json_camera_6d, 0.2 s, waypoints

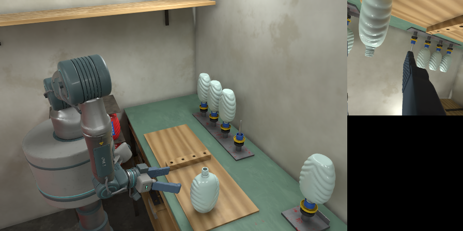R -26 216 1003, 79 -2 61, -56 -42 72, 90. Base. Camera 867, -5 -87 -49
{"arm": {"position": [-0.026, 0.216, 1.003], "rotation": [-0.241, 0.909, 0.340, -0.557, -0.416, 0.719], "gripper": 0.090}, "base": [0.000, 0.000, 0.000]}

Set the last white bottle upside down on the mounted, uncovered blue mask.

{"arm": {"position": [-0.020, 0.244, 0.985], "rotation": [-0.199, 0.899, 0.389, -0.522, -0.434, 0.734], "gripper": 0.090}, "base": [0.000, 0.000, 0.000]}
